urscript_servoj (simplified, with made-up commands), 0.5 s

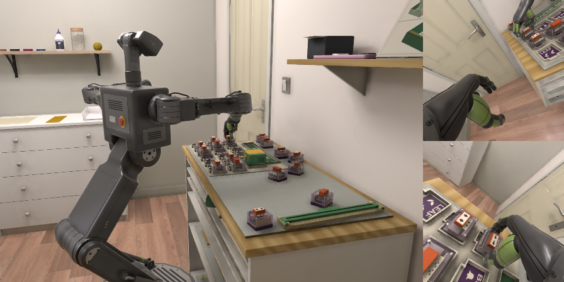R joints 90 17 -101 66 107 -44 -20, 593 12 908, 0 0 -100, 46 89 0, 53, tips 16 14 124, 23 82 125, 6 81 125, -10 43 56, -22 42 51. L joints 105 89 -97 119 88 -61 11, 422 361 1000, 0 0 -100, -94 34 0, 60, tips 15 -9 125, 24 -84 125, 7 -84 126, -10 -41 66, -21 -39 59. Torso joints 394. Base. Camera -673 -1222 1339, 66 71 -24, 73 -68 -1
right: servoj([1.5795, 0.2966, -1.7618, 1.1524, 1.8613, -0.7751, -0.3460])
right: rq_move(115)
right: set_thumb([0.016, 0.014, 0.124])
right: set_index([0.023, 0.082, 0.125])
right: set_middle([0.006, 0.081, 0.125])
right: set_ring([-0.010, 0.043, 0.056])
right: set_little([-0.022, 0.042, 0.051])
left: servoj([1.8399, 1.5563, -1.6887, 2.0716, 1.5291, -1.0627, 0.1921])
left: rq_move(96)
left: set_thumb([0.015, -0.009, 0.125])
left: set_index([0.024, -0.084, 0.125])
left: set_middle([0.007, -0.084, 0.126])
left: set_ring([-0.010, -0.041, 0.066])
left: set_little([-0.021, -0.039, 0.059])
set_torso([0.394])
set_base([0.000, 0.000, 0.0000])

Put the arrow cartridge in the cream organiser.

right: servoj([1.5836, 0.2977, -1.7556, 1.1515, 1.8640, -0.7849, -0.3467])
right: rq_move(95)
right: set_thumb([0.016, 0.009, 0.124])
right: set_index([0.024, 0.086, 0.125])
right: set_middle([0.006, 0.086, 0.125])
right: set_ring([-0.011, 0.044, 0.056])
right: set_little([-0.021, 0.041, 0.051])
left: servoj([1.8400, 1.5560, -1.6885, 2.0720, 1.5285, -1.0634, 0.1933])
left: set_thumb([0.015, -0.010, 0.125])
left: set_ring([-0.010, -0.041, 0.065])
set_base([0.000, 0.000, -0.0001])
